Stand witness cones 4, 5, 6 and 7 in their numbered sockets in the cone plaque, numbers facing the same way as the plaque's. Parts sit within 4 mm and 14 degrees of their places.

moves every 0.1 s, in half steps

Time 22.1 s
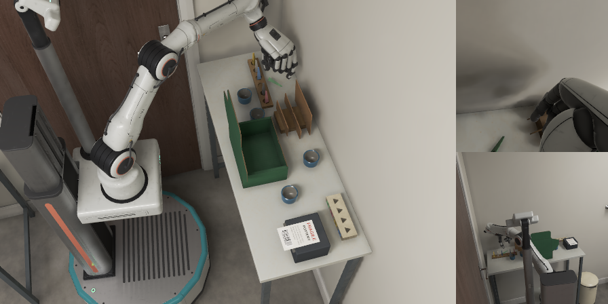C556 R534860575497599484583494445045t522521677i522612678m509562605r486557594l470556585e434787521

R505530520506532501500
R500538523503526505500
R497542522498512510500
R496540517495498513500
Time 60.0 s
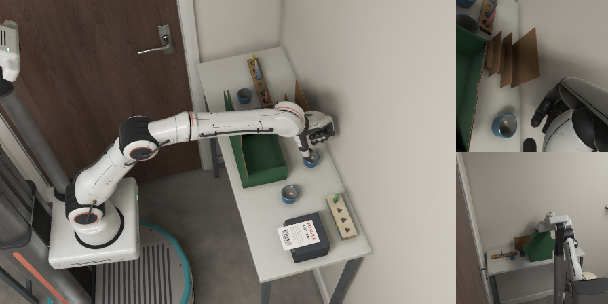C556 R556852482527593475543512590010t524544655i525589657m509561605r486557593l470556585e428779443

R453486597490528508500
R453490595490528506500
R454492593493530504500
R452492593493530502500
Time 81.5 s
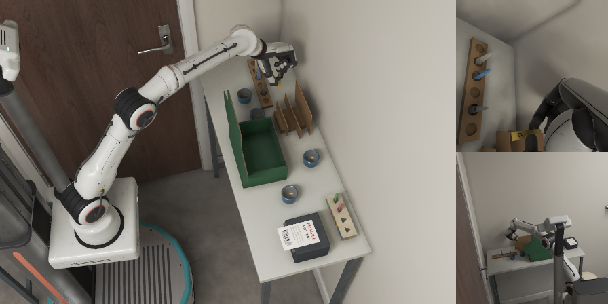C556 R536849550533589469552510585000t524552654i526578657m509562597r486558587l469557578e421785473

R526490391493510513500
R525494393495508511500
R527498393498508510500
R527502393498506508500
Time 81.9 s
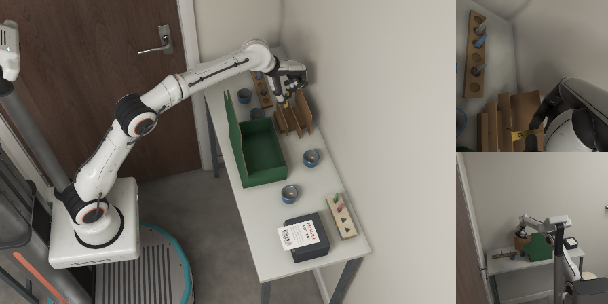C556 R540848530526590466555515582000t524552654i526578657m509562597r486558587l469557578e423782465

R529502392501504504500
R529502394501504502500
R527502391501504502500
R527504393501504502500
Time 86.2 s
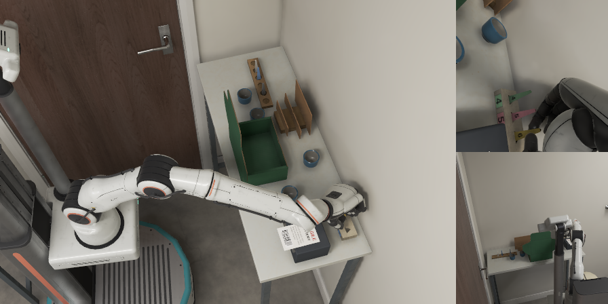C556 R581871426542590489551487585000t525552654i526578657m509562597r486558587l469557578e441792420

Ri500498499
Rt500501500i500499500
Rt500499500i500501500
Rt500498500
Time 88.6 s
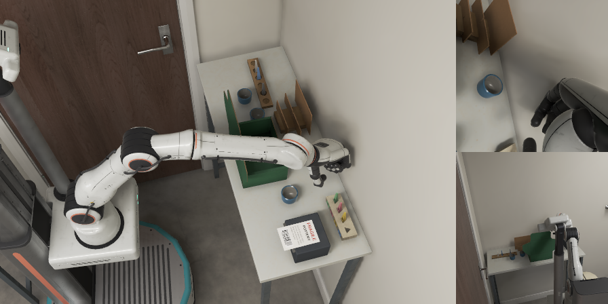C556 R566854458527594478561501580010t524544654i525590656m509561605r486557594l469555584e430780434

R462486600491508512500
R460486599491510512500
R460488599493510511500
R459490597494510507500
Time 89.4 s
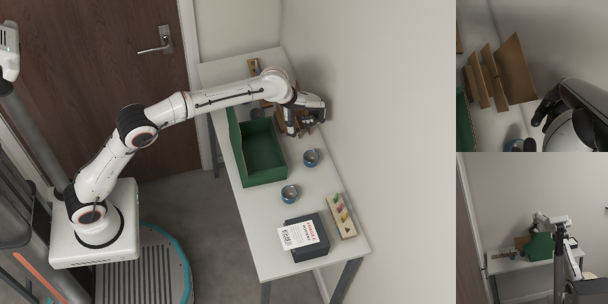C556 R549850500511593466572516567010t524544654i525590656m509561605r486557594l469555584e426780453

R457494596496514501500
R457496596496512499500
R458496594497512497500
R459496595497514495500
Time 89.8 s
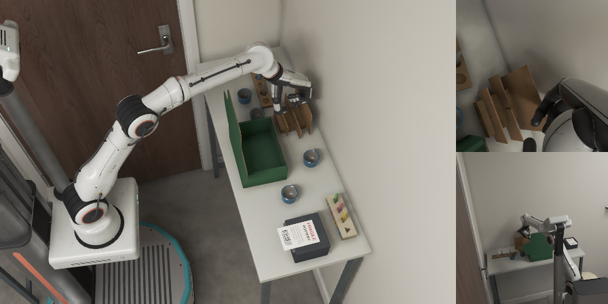C556 R539850521508592462579517559010t524544654i525590656m509561605r486557594l469555584e424782463

R459498595499514496500
R459502595500512494500
R459506595501512490500
R460508593501512488500
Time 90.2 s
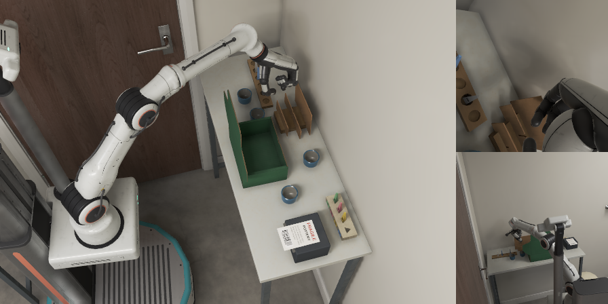C556 R531851542510592462586512550010t524544654i525590656m509561605r486557594l469555584e423787474

R459508595501510486500
R461510597504508484500
R461512595504508484500
R459516595504508484500
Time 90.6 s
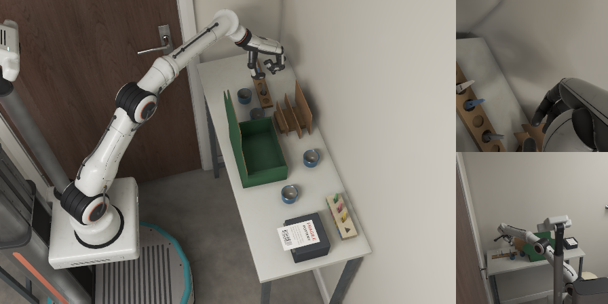C556 R523854564517591463590501544010t524544654i525590656m509561605r486557594l469555584e420794486

R462520592504508483500
R467526580504506483500
R473530565503504486500
R481530543504502493500
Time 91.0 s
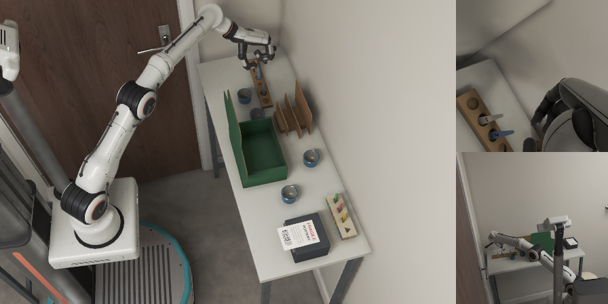C556 R517860580525590464592490539010t524544654i525590656m509561605r486557594l469555584e417805497

R488524522501502496500
R494514507500500498500
hold
hold
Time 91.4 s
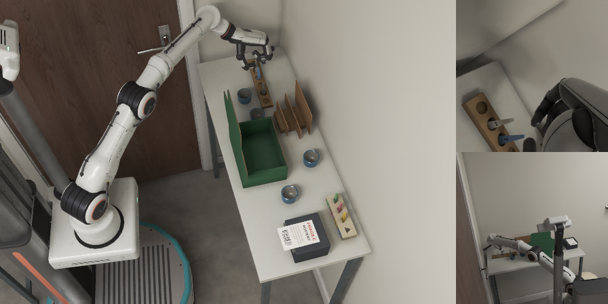C556 R516863583526590465592489539010t524544654i525590656m509561605r486557594l469555584e416808499

hold
R499498498
R499504498
R497514495500502500500
R497526495500504500500
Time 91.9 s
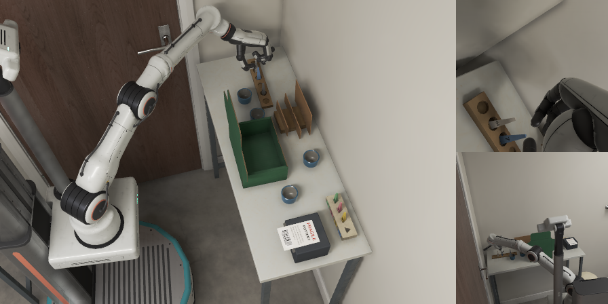C556 R516864582526590465592489538010t524544654i525590656m509561605r486557594l469555584e416808499

R497532495
R497530495
R497522495
R499514498
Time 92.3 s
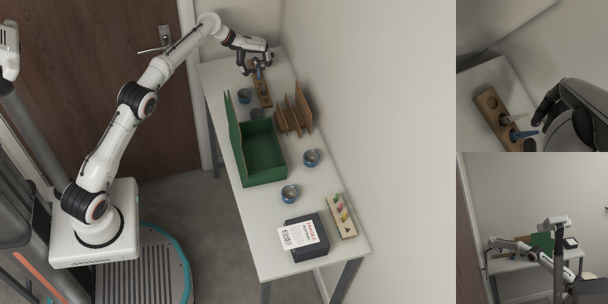C556 R516871582525590464592489537010t524544654i525590656m509561605r486557594l469555584e416808500

hold
hold
hold
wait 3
R499496496
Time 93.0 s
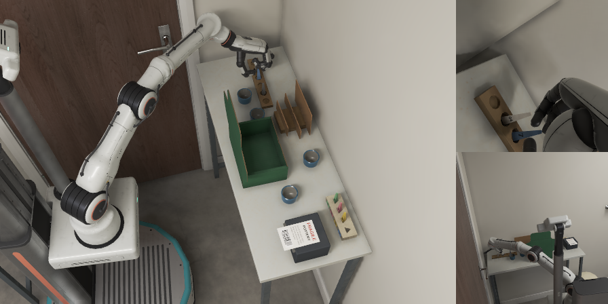C556 R516872582525590464592489537010t524544654i525590656m509561605r486557594l469555584e416809500

hold
hold
hold
R497498497
Rt500502500i500498500
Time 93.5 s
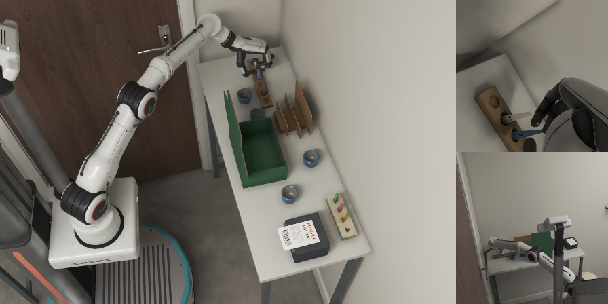C556 R516872582525590464592489537010t524544654i525590656m509561605r486557594l469555584e416808499

Rt500505500i500495500
hold
Ri501495500
Rt500502500i501495500
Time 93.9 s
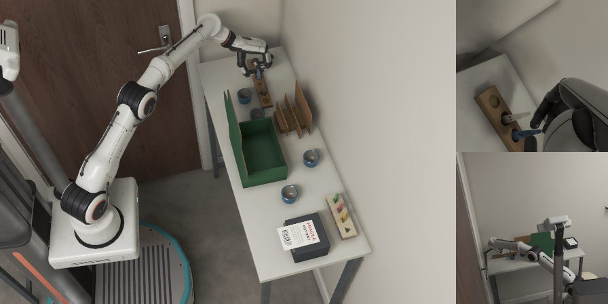C556 R516872582525590464592489537003t524549654i526584657m509561605r486557594l469555584e416808499

Rt500502500i501495500
Rt500503500i500495500
Rt500503500i500495500
Rt500504500i500495500
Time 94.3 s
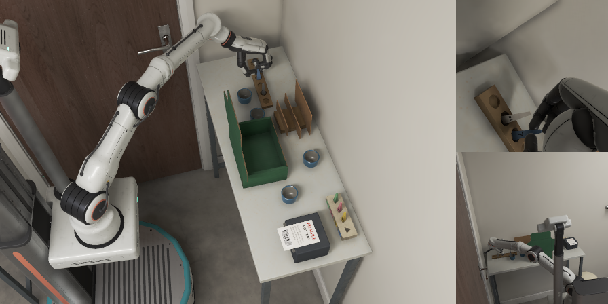C556 R516872582525590464592489537000t524552655i526579657m509561605r486557594l469555584e416808499

Rt500504500i501494500
Rt500500499i500498498
Rt500500499i500498498m500500497r500501497l501501497
R499494496m500500496r500500496l501501496
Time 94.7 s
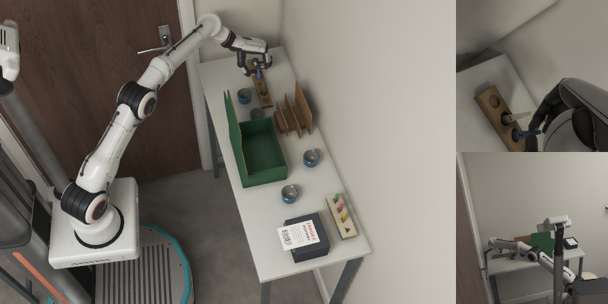C556 R516872582525590464592489537000t524552654i526578657m509562603r486557592l470556583e416808499

R499478496t501503499i501497499m500500495r500500496
R499462498m500500496r500500496l500501497
R499456498
R497464497i500498499m500501497r499501497l500500498
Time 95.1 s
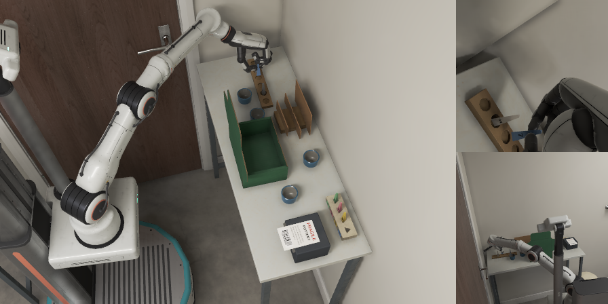C556 R516865582525590464592489537000t525552654i527577657m509562599r486557588l470557579e416807499

R499478498
R499490498
hold
hold
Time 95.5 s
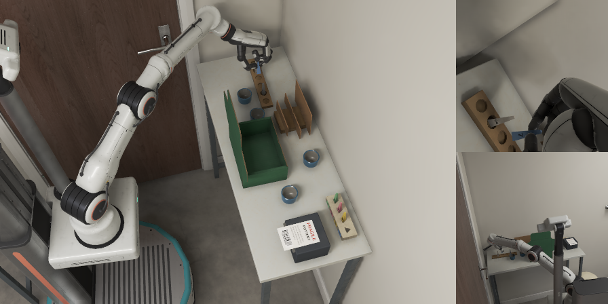C556 R516863582525590464592489537000t525552654i526577657m509563597r486558586l469557578e416808499

R508490484498496500500
R520484468496490501500
R536474449491484502500
R543468437488480505500
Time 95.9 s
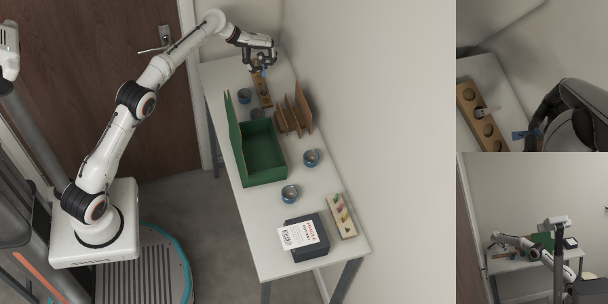C556 R522860574528588461589492546000t525552654i526577657m509563597r486558586l469557578e417802495

R547464419490482508500
R543466410491486510500
R537468402495490513500
R530468398496494516500
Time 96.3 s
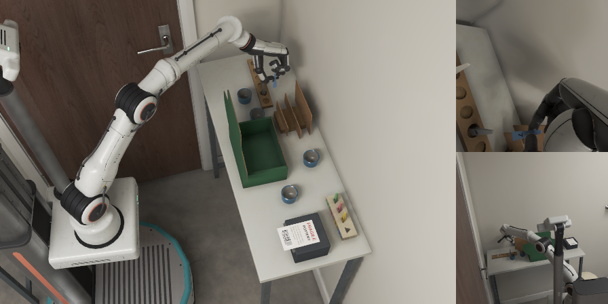C556 R531853554524588458584503555000t525552654i526577657m509563597r486558586l469557578e420792484

R526472397496498516500
R524476397496500516500
R525480395498498516500
R527484395499498514500
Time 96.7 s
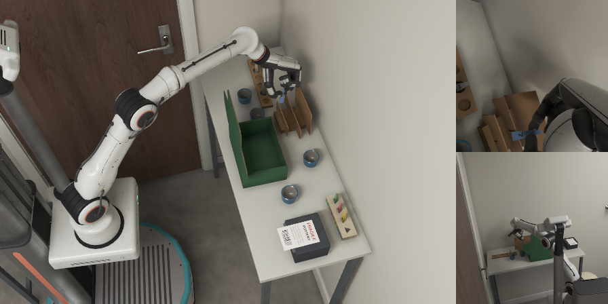C556 R537849532515589457582513556000t525552654i526577657m509563597r486558586l469557578e422786473

R527490393499498512500
R528496396499496510500
R529500394500494506500
R529504394501494504500
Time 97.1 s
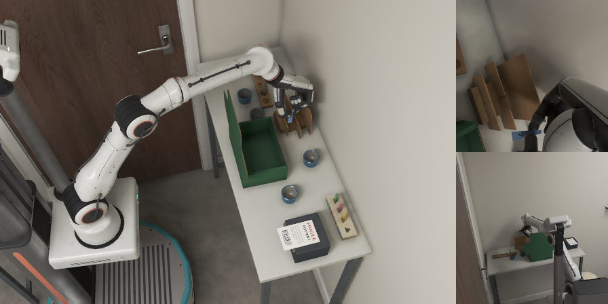C556 R543849509511590457578519559000t525552654i526577657m509563597r486558586l469557578e424781462

R529504394501494502500
R531504394504494501500
R530504396504494501500
R530506396502494500500
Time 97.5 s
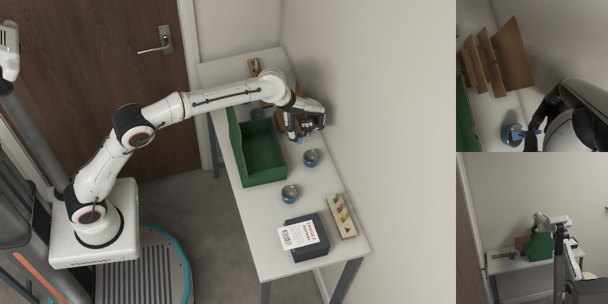C556 R550850487512591460575518564000t525552654i526577657m509563597r486558586l469557578e424778452

R529508394502496499500
R529506394505496497500
R529504394505496497500
R530506396503496495500
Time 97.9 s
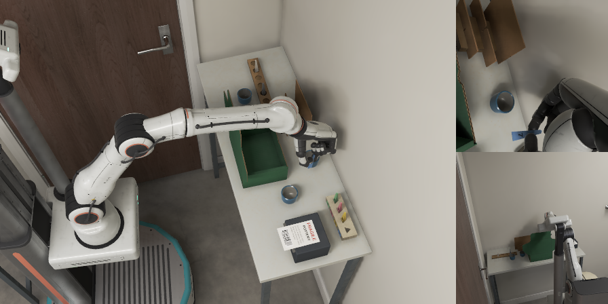C556 R558852465515592463573515567000t525552654i526577657m509563597r486558586l469557578e426777444

R531508394503496495500
R528508396503496495500
R530506396506496493500
R530508396506496493500
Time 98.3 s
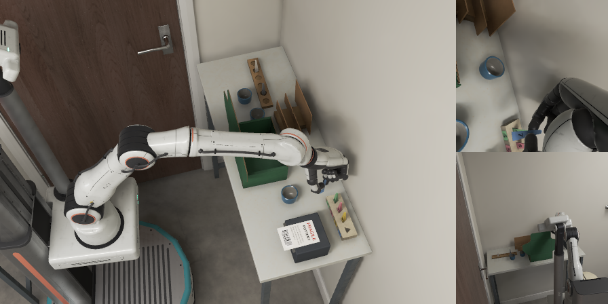C556 R565854442520592466571510570000t525552654i526577657m509563597r486558586l469557578e428778435

R532510397504494491500
R536512398505492489500
R540512409508490485500
R542518422510488484500
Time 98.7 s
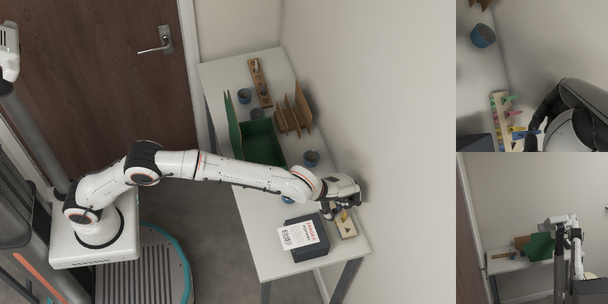C556 R574857422530591473566501575000t525552654i526577657m509563597r486558586l469557578e434783426

R542526449510484484500
R538530472510482484500
R527532490507486487500
R515528498504492491500
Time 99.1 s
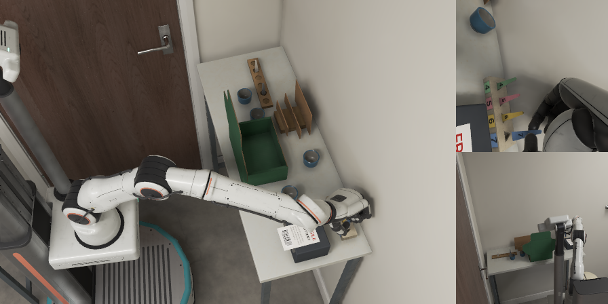C556 R582864417541590482557490581000t525552654i526577657m509563597r486558586l469557578e440790419

R505516503503496495500
hold
R498498501
hold
hold
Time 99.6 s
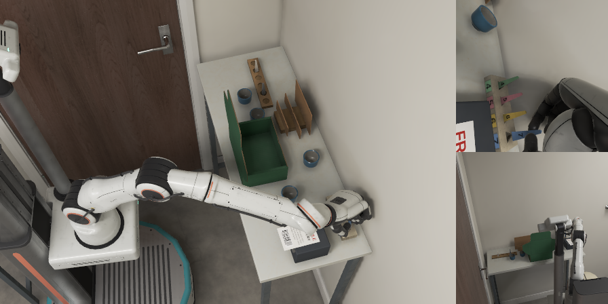C556 R583865417542589484556488582000t525552654i526577657m509563597r486558586l469557578e441792418

hold
R498498501500498500500
R497498503
hold
hold
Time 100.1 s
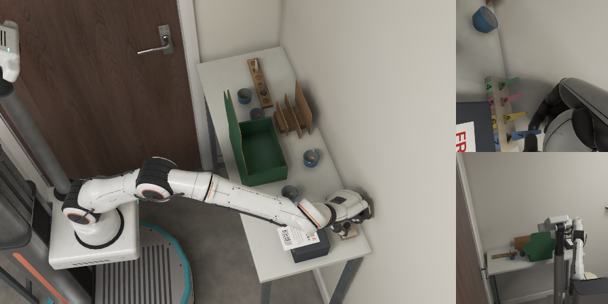C556 R583865418542589484556488582000t525552654i526577657m509563597r486558586l469557578e441792418

hold
R498506500
R498514500
R498518500
R498514500
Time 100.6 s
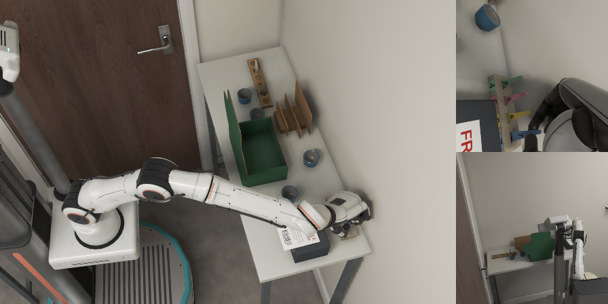C556 R583868417542589484556488582000t525552654i526577657m509563597r486558586l469557578e441792418

R498514500
R498512500
R498506501500498500500
hold
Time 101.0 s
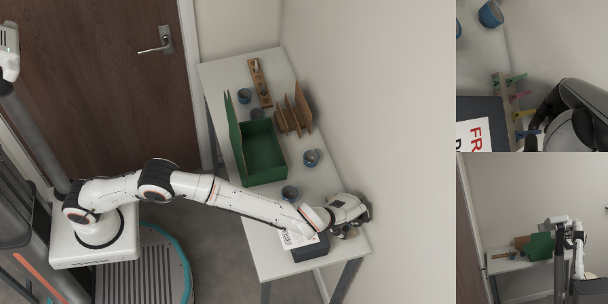C556 R583871418542589484555488583000t525552654i526577657m509563597r486558586l469557578e442793418

R498498500500500500500
hold
Ri500499500
Rt500501500
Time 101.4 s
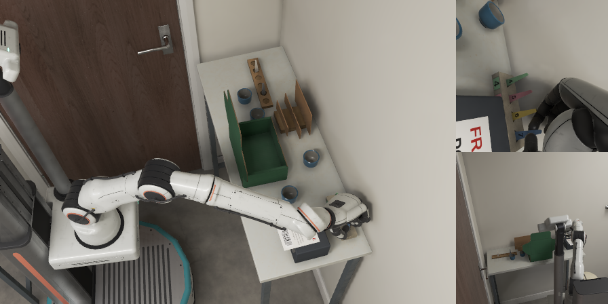C556 R583871417542589484555489583000t525552654i526577657m509563597r486558586l469557578e442793418

Rt500499500i500501500
Rt500498500
Rt500498500i500502500
Rt500497500i499503500
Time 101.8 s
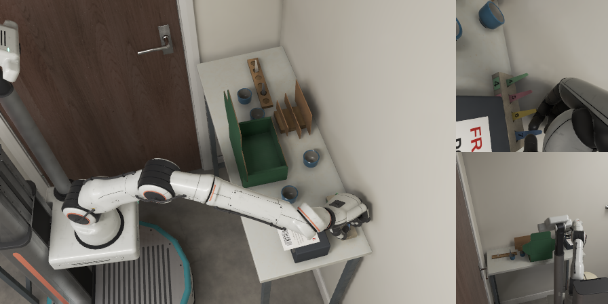C556 R583871417542589484555489583000t524550655i526578657m509563597r486558586l469557578e442793418

Rt500495500i499507500m500500501r500500501l500500501
Rt500493500i499510499m500500503r500500503l500500502
Rt500496500r500499505l500500502
Ri499504500m500500503l501500502
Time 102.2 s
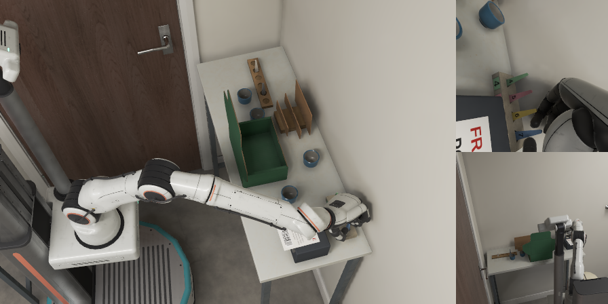C556 R583871417542589484555489583010t524544654i525588656m509563599r486557589l469557580e442793418

Rm500500503r500500503l501500502
Rm500500503r500500503l501500502
R498496500m500500503l500500502
R498484500m500500503l500500502
R498470500l501499502
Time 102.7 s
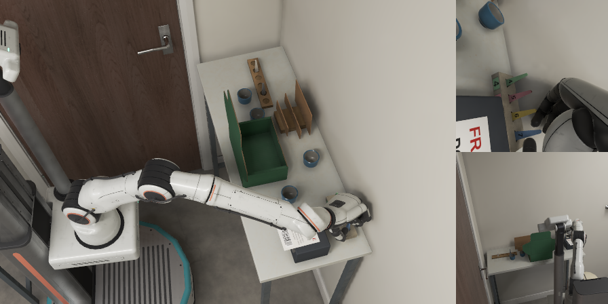C556 R583870417542589484555488583011t524544655i525590657m509562604r486557594l469556583e442793418

R496458501m500500502l501499501
R490454499l501499501
R478450497
R467448492
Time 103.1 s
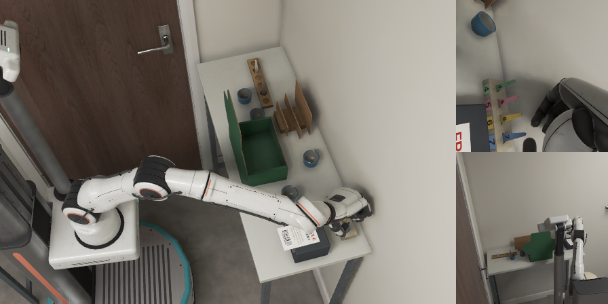C556 R581861417542589484555488583011t524544655i525590657m509562605r486557594l470555585e439789418

R459450490
R459454490
R468464494
R478476497
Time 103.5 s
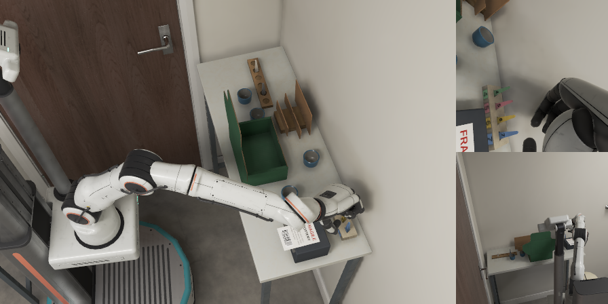C556 R573851415543589484555488583011t524544655i525590657m509562605r486557594l470555585e431782418

R488490499
R494496499
hold
hold
hold
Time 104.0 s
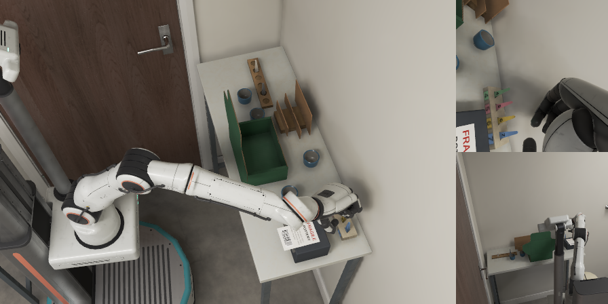C556 R572850415542589484555489583011t524544655i525590657m509562605r486557594l470555585e430781418

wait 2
R498496500
hold
R498498500
hold
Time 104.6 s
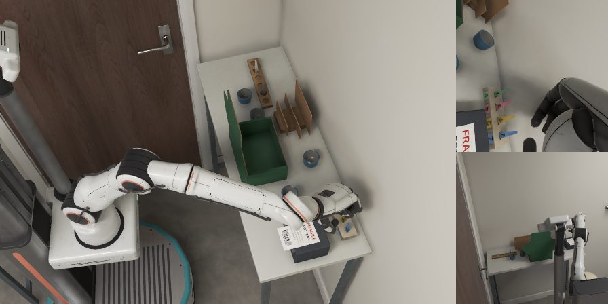C556 R572850415542589484555489583011t524544655i525590657m509562605r486557594l470555585e430781418

hold
hold
hold
hold
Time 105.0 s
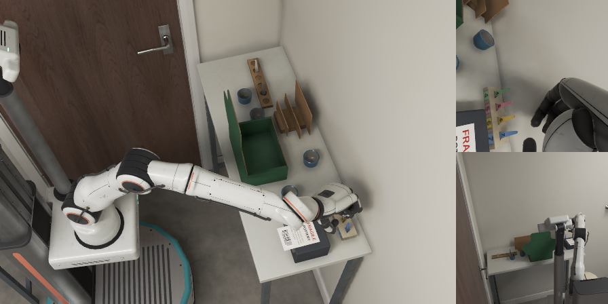C556 R572850415542589484555489583011t524544655i525590657m509562605r486557594l470555585e430781418

done
